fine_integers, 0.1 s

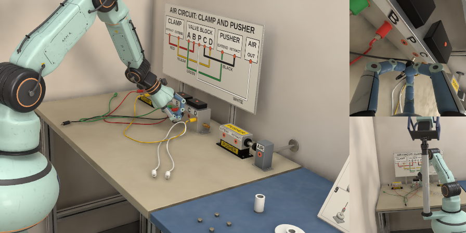R 613 126 55, 65 -17 -74, 14 -93 34, 3, tips 0 -14 134, 1 1 127, -8 10 133. Base. Camera -372 -1275 671, 53 78 -34, 83 -55 4
61346,12628,5468,26767,3597,9574,273,0,-1373,13432,137,68,12699,-770,1029,13349,0,0,0

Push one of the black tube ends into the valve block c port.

61281,12720,5757,26675,4599,10047,0,0,-573,12901,240,69,12885,-282,216,12836,-2,-4,0
